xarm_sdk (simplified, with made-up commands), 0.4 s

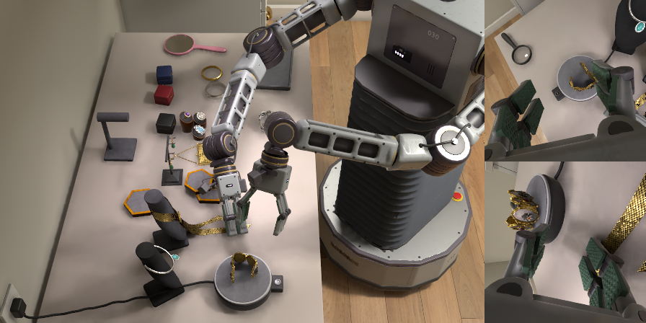R 789 -36 40, 41 71 -57, -28 -50 -82, 56. L 812 84 222, 53 26 -81, 43 -90 -1, 80. Camera 1389 686 1432, -42 -49 -76, -73 68 -2
right.set_servo_cartesian([788.6, -36.0, 40.4, -125.1, 0.0, -29.7])
right.set_gripper_position(426)
left.set_servo_cartesian([812.1, 84.0, 221.8, -179.3, -35.9, 24.8])
left.set_gripper_position(610)

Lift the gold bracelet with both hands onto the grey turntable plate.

right.set_servo_cartesian([777.0, -56.2, 39.5, -125.3, 0.1, -29.7])
right.set_gripper_position(432)
left.set_servo_cartesian([812.3, 83.6, 221.5, -179.3, -35.8, 24.8])
left.set_gripper_position(614)
